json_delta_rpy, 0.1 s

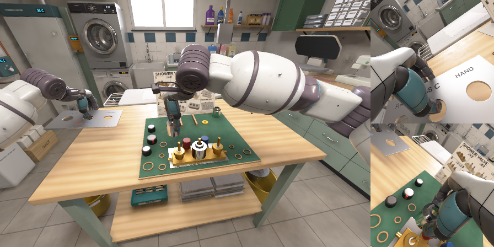R 699 -47 189, 2 2 -100, 98 21 2, 30, tips 22 24 153, 22 92 154, 9 56 79. L 924 345 144, 19 0 -98, -98 0 -19, 50, tips 21 -23 153, 30 -93 155, 6 -93 155. Base. Head -10 33. Camera 239 -15 480, 83 -14 -55, -17 -99 0

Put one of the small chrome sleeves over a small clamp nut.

{"right": {"position": {"x": -10.8, "y": -3.8, "z": 0.6}, "rotation": {"roll": -0.1, "pitch": 0.1, "yaw": -0.3}, "grip": 0.12}, "left": {"grip": 0.29}}
